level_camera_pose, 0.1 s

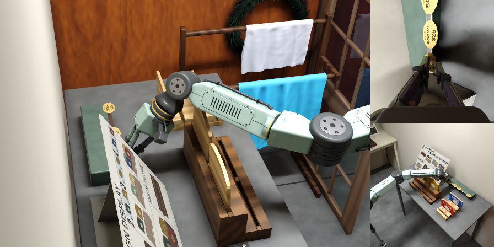R -127 936 1059, -57 81 -14, 79 59 19, 13. Base. Camera 1006, 1 62 79, 100 -2 0
R468734515443581486579559519013 B500500500

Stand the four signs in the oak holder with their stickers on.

R468734515443581486579559519007
